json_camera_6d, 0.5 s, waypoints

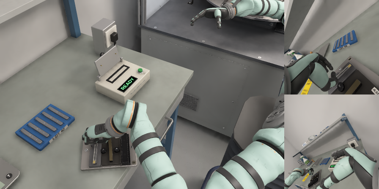R 238 -264 943, -43 74 -51, -90 -28 34, 81, tips 13 -10 103, 18 89 104, 3 90 105. L -150 158 814, -17 67 72, 98 7 16, 1, tips 15 -29 90, 15 -50 91, 5 -37 62. Camera 743, 0 -71 -70
{"right": {"position": [0.238, -0.264, 0.943], "rotation": [-0.105, -0.606, -0.788, -0.898, -0.283, 0.337], "gripper": 0.081, "thumb": [0.013, -0.010, 0.103], "index": [0.018, 0.089, 0.104], "middle": [0.003, 0.090, 0.105]}, "left": {"position": [-0.150, 0.158, 0.814], "rotation": [-0.058, -0.738, 0.672, 0.984, 0.070, 0.163], "gripper": 0.001, "thumb": [0.015, -0.029, 0.090], "index": [0.015, -0.050, 0.091], "middle": [0.005, -0.037, 0.062]}}

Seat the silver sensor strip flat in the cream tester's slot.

{"right": {"position": [0.237, -0.264, 0.943], "rotation": [-0.104, -0.606, -0.788, -0.898, -0.283, 0.337], "gripper": 0.081, "thumb": [0.013, -0.010, 0.103], "index": [0.018, 0.089, 0.104], "middle": [0.003, 0.090, 0.105]}, "left": {"position": [-0.148, 0.175, 0.829], "rotation": [-0.076, -0.703, 0.707, 0.997, -0.034, 0.073], "gripper": 0.001, "thumb": [0.015, -0.029, 0.091], "index": [0.015, -0.050, 0.092], "middle": [0.005, -0.037, 0.062]}}
